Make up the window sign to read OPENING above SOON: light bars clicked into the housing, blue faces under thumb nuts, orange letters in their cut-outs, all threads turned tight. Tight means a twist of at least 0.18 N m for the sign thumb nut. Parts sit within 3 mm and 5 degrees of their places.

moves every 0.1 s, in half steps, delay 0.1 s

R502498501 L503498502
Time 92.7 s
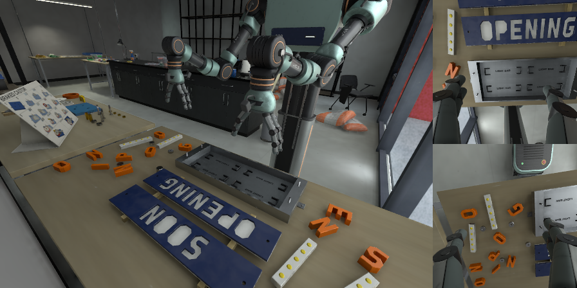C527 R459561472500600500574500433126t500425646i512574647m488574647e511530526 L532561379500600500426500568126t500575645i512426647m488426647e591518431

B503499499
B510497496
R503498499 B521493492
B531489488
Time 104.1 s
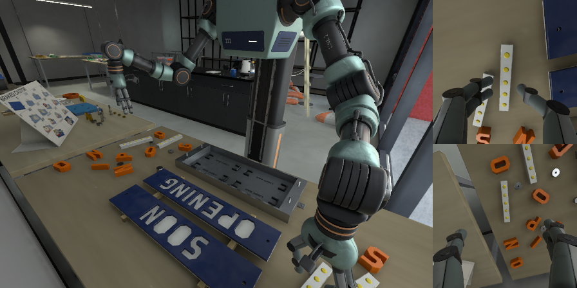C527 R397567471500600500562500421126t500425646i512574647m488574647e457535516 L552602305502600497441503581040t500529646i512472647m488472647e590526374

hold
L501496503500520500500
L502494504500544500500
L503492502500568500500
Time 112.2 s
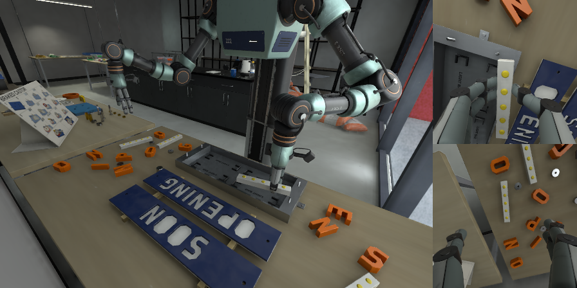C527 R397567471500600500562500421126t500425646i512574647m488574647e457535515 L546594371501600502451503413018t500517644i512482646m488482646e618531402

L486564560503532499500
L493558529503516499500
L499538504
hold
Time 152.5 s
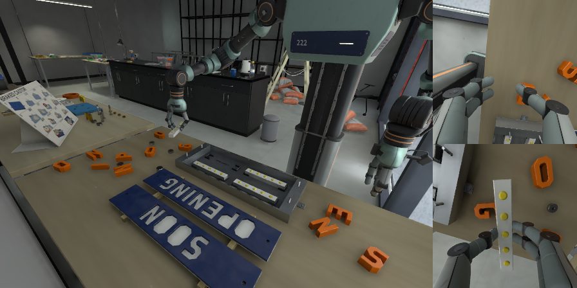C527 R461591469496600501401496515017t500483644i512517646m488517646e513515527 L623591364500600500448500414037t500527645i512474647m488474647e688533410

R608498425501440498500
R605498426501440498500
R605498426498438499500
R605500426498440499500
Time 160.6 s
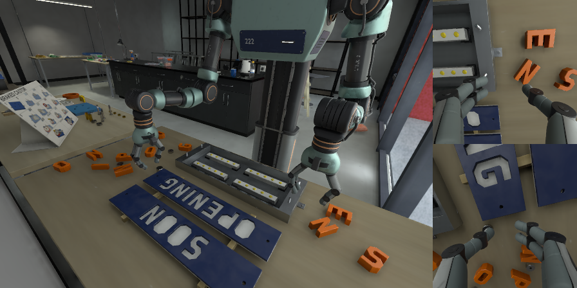C527 R442600405500600500425500434034t500473645i512525646m488525646e491546468 L569592354500600500579500438058t500538645i512463647m488463647e620547413

L456498447499408502500
L455500446500406500500
L456500444500406500500
L457506445500406500500
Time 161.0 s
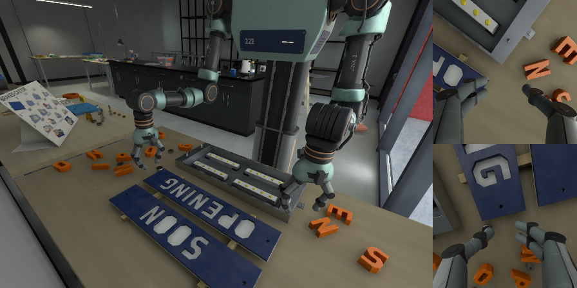C527 R442600406500600500424500434034t500473646i512525646m488525646e491546469 L559592342500600500600500503058t500538645i512463647m488463647e608549403

L457514449497406501500
L461526454497408501500
L470534463500416500500
R502498501 L481530475500438500500
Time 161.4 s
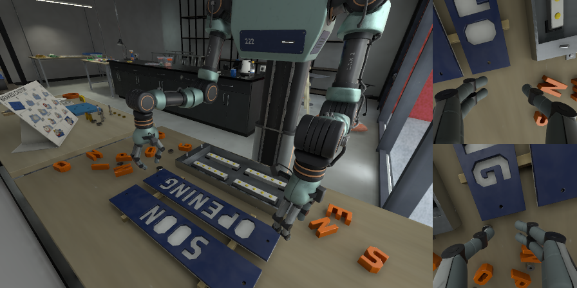C527 R442600406500600500425500434034t500473646i512525646m488525646e491546469 L549596330501600500569499572058t500538645i512463647m488463647e595547392

L491520489497462501500
L497510498497480501500
hold
hold
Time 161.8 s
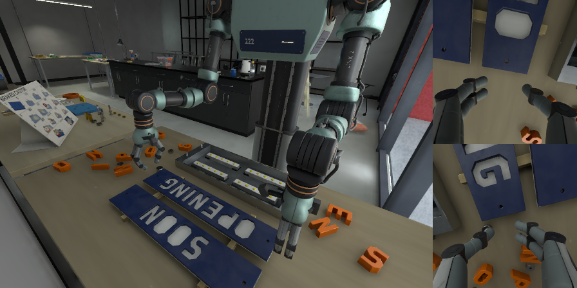C527 R442600406500600500425500434034t500473646i512525646m488525646e491546469 L546601327501600500549499587058t500538645i512463647m488463647e594546391

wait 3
R501498503
hold
hold
L502498501
hold
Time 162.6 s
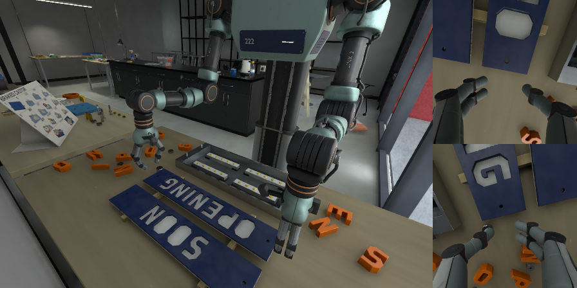C527 R442600406500600500425500434034t500473646i512525646m488525646e491546469 L546600327501600500549500587058t500538645i512463647m488463647e594546391

hold
R499510502 L500510500
R498524503 L499522497
R499536502 L498534499
R499542502 L500542500
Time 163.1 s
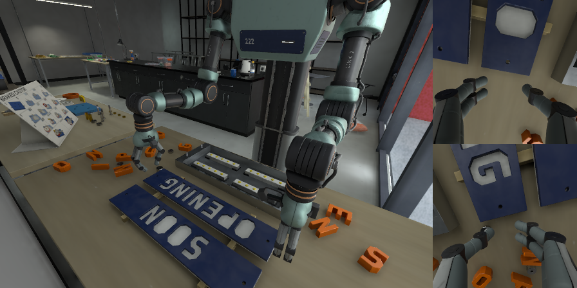C527 R442605406500600500424500434034t500473646i512525646m488525646e491546469 L546605326501600500549500587058t500538645i512463647m488463647e593546390

R500534500 L502536501
R502520501 L502522501
R502510501
hold
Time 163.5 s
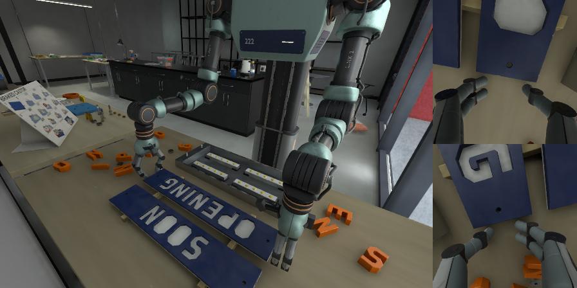C527 R442611406500600500425500434034t500473646i512525646m488525646e491546468 L546611326501600500549500587058t500538645i512463647m488463647e593546390

L501498503
hold
hold
R506498499 L498498503
R509498497 L493498507
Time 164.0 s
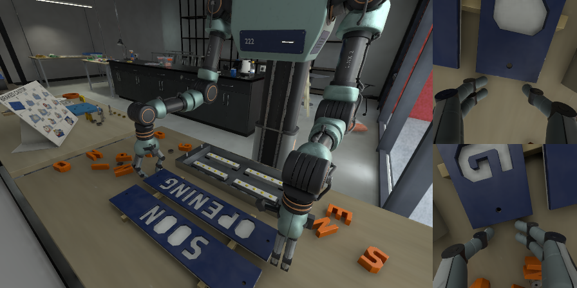C527 R442611406500600500425500434034t500473646i512525646m488525646e491546468 L546611327501600500549500587058t500538645i512463647m488463647e593546391

R511498495 L492498509
R511498495 L492498509
R509498494 L493498507
R511498495 L493498507
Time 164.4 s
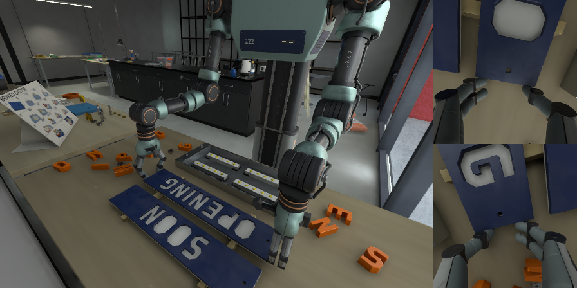C527 R443611405499600500425500434034t500474645i512525646m488525646e492546467 L544611328501600499549500587058t500538645i512463647m488463647e592546391

R511496495 L493496507
R509492497 L493492507
R508476496 L492476509502500504500t500501500
R511458498t500498500 L495458511
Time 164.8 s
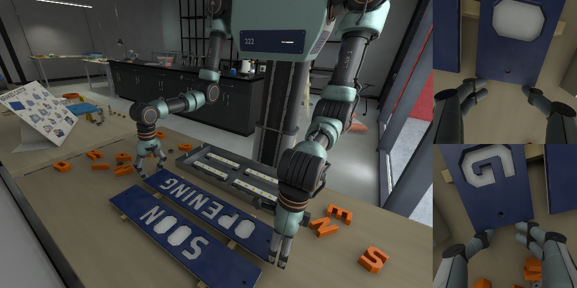C527 R443609405499600501425500434033t500475645i512526647m488525646e493546467 L544609328501600500549500587058t500537645i512462647m488463647e592546392

R521442509i500499500 L504442522t500502500
R530436523 L514436536
R541448539 L526448551i500501500
R550468551t500497501 L534468564
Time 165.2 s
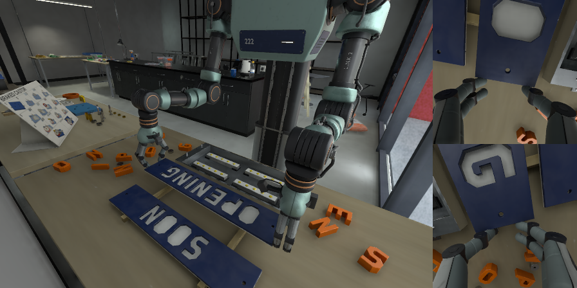C527 R447598410499600501425499434034t500475645i512526647m488525646e496548473 L548598333501600499549500587058t500537645i512462647m488463647e596548397

R554484556 L540484570t500503500
R556492559 L540494573i500502500
R556498559t500497500 L541498571
R558498561 L541498571
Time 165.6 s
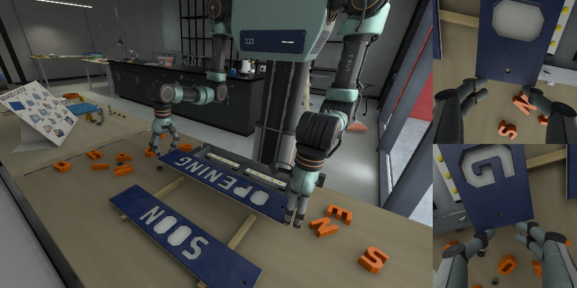C527 R456596422498600501425499434034t500474646i512526647m488525646e503549483 L557596345501600499549500587058t500538645i512462647m488463647e604549406

R556500557t500496500i500498500 L540500570
R552504552t500496501 L536502565i500501499
R540508537 L524506550
R527508521 L512508532
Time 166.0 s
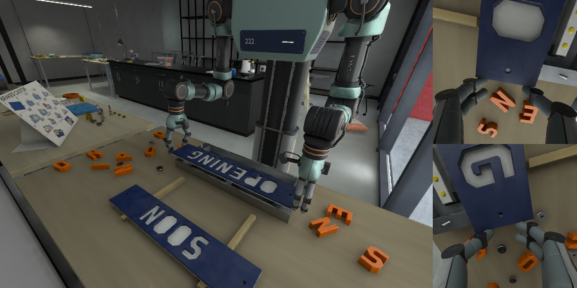C527 R466597434498600501425499434034t500473645i512525647m488525646e512548497 L567597357501600499549500587059t500538645i512463647m488463647e614548418

R517506504 L501506517
hold
R509498494
Ri500500499 Li500502500
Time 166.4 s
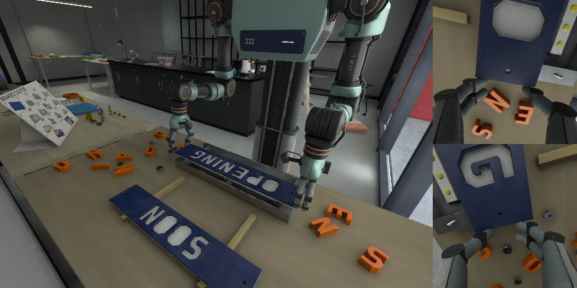C527 R467599436499600501425499434035t500473646i512525647m488525646e514547500 L568598359501600500549500587059t500538645i512463646m488463647e617547421

Lt500503501
R511496498 L495496511
R514496504t500498500 L501496520501498503500
R518496509498500496500 L505496528i500501500
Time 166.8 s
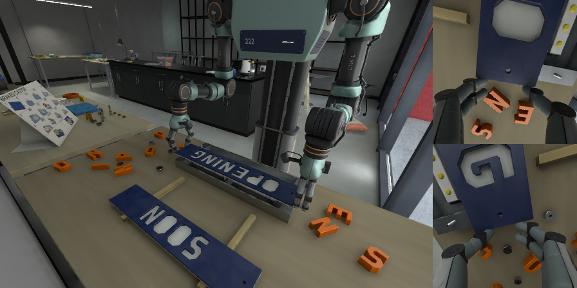C527 R467599436499600501425500434035t500473646i512525646m488525646e514547500 L569598360501600500549500587059t500539646i512463646m488463647e617547421

R516498508 L503498524t500502500
R512500501 L497502515
R509506497 L493506510t500502499
R509508494 L493508507
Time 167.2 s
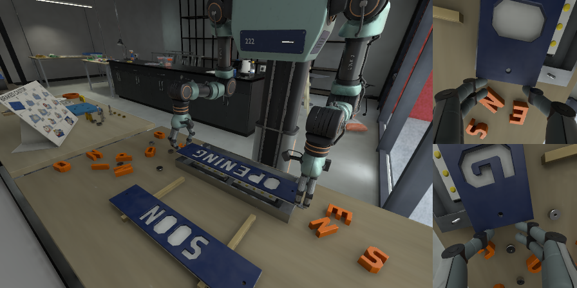C527 R468599438499600501425500433034t500474645i512525646m488525646e514546503 L570599363501600499548500588059t500538646i512463647m488463647e619546425

R509508494 L493510507
R509508494t500497501 L493508507
hold
hold
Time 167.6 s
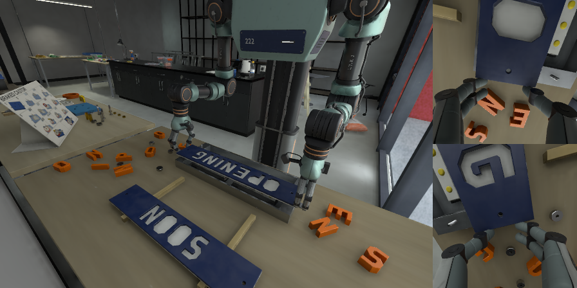C527 R468601438499600501425500433034t500474645i512525646m488525646e515546503 L570601362501600499548500588059t500539645i512463646m488463647e619546425

Ri500500501
hold
Rt500496501
R511494495 L493494507t500502501
R509486497 L493486507
R509482494t500497500 L493482507
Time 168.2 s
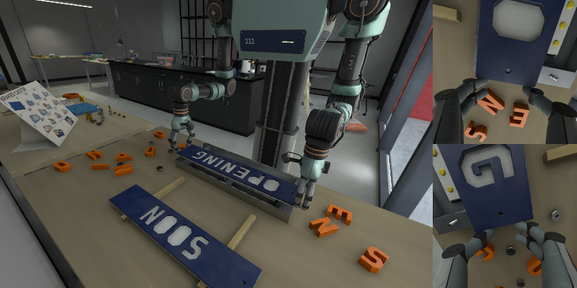C527 R469600438499600501425500433035t500473646i512525647m488525646e515546503 L570600362501600499548500588059t500538645i512463647m488463647e619546425

R509482494 L493482507i500501500
L493486507
R509494497
Li500501500
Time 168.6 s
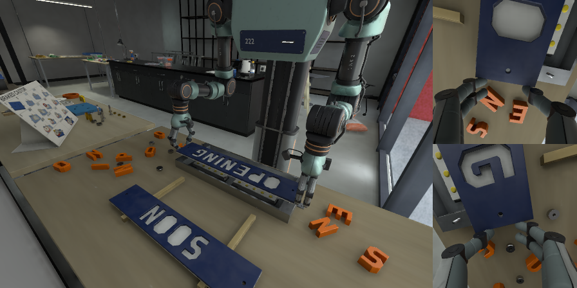C527 R468598438499600501425500433034t500474645i512525647m488525646e514546503 L570598363501600499548500588059t500538646i512462647m488463647e619546425

Ri500500499
R509496494 L492498504
R505498489 L484498494
R502500482498504499500 L478500486501502503500t500502500
R503502485 L481502489
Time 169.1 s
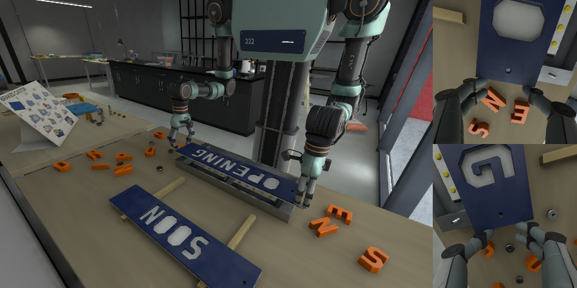C527 R468598438499600501425500434035t500474645i512526646m488525646e514547502 L569598361501600499549500587059t500538646i512463647m488463647e618547424

R507504490 L488504499
R509506494 L493506507
R509506497 L494508508t500503499
R509508497 L494508508
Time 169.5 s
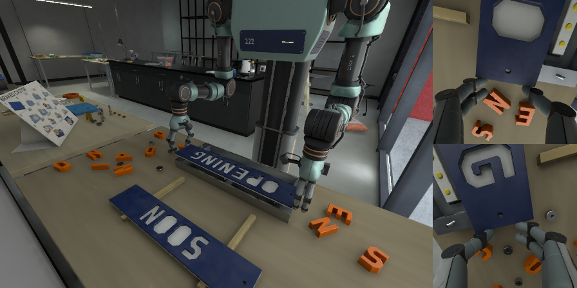C527 R467600436499600501425500434034t500474645i512526646m488525646e514547501 L568600359501600499549500587059t500538646i512463647m488463647e617547422

R509508494i500499500 L493506507
L493502507
L493500507
Ri500499500 Li500501499
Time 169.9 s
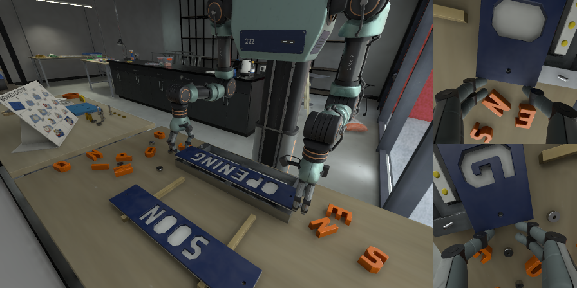C527 R467601436499600501425500434034t500474645i512525647m488525646e514547500 L568601359501600499549500587059t500539645i512463647m488463647e617547422

hold
R509498497 Lt500502501
R509504497 L493504507
R508512496 L493510507
R509512494 L493512507i500501500
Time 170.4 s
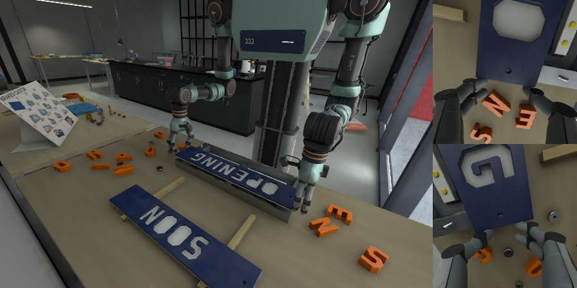C527 R467602437499600501425500434034t500474645i512525647m488525646e514547501 L568602359501600499549500587059t500539646i512463646m488463647e617547422

R509512494 L493512507
R508508496 L493510507
R509506497 L494506508i500501500
Rt500497501 L494502508
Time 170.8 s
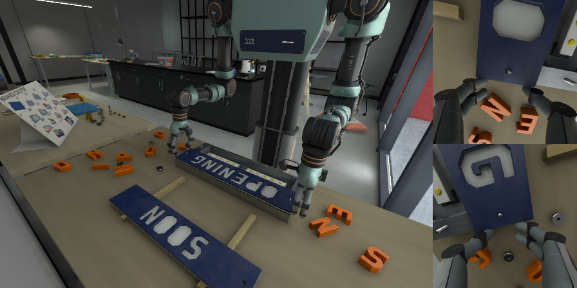C527 R467605436499600501425500434034t500474645i512525647m488525646e515547500 L568605359501600499549500587059t500539646i512463646m488463647e617547422

hold
L493498507
R509498494 Lt500502500
R508498496t500492500i500504500m500504500 L494498506
R502498501t500483500i500513500m500512500 L501498503
R497498505t500481500i500515500 L507498497
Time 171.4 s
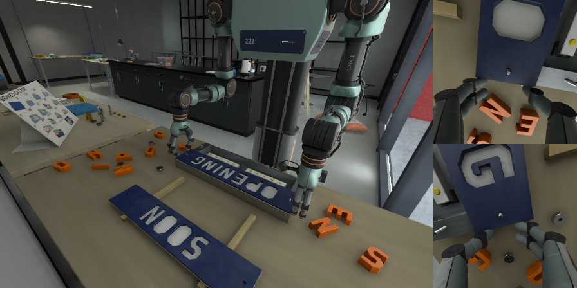C527 R467606437499600501425500434035t500473646i512525647m488526646e515547500 L568606359501600499549500587059t500538646i512463646m488463647e617547422

R496496509t500482499i500513499 L509496497
R496492509t500489499i500504500 L509492497
R498470503t500497499i500499500 L506470499t500499500i500499500
R494446494500498500500t500506500 L496446492
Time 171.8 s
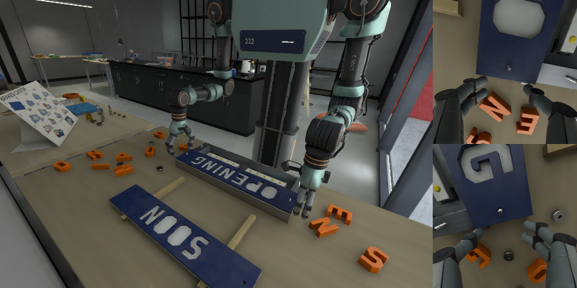C527 R466605438500600500424500435067t500453645i512540646m488536646e512547503 L570605358500600500549500587060t500540646i512463646m488463647e620547420

R471434461t500508501 L472436462
R445442427500498500500t500507501 L449440429t500499500
R428464403501498498500 L429462404
R420488393501496498500t500502500 L420488393
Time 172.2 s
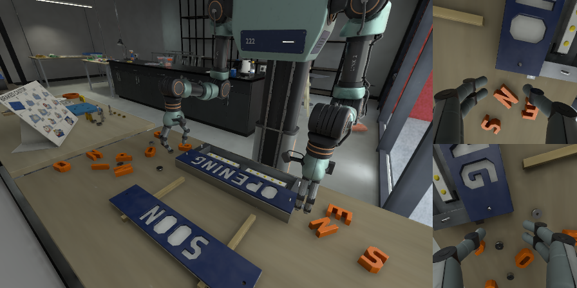C527 R458592428500600500425500433060t500460646i512538647m488537646e501549488 L562592348500600499549501587059t500539646i512463646m488463647e609549406

R418498389500496500500 L418498392
R421498394499496502500 L422498397
R425496397 L425496399
R425498399499498502500 L427498401499498502500
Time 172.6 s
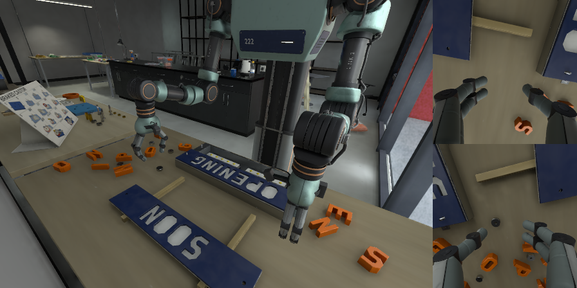C527 R442592406501600501427501432059t500461646i512538647m488537646e490546469 L546592327500600501549499587059t500539646i512463646m488463647e594546390

R435510413499496502500 L437510414
R445524427 L447524428
R459530443499498502500 L459530446
R472532462 L473532465
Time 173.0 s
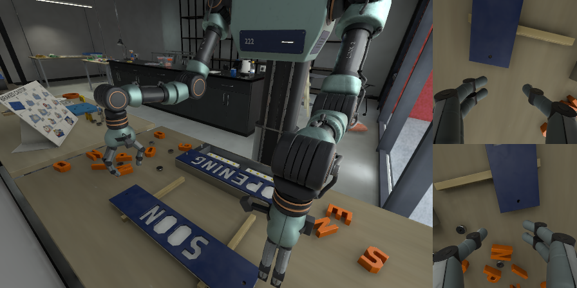C527 R428595387501600501429501430059t500461646i512538647m488537646e478535449 L532595308500600501548499588059t500539646i512463646m488463647e579536373

R486528481 L486528481
R496516495 L496516495
hold
R502498504
